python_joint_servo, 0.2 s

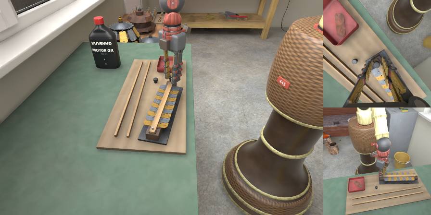R joints 14 31 36 80 0 34 -45, 615 -151 83, -1 0 -100, -51 86 0, 33. Torso joints 324. Camera 824 507 504, -18 -74 -65, -97 26 -2
arm.servo_j([0.253, 0.538, 0.629, 1.389, -0.006, 0.586, -0.788])
arm.gripper.move(0.033)
torso.move(0.324)

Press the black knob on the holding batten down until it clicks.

arm.gripper.move(0.000)
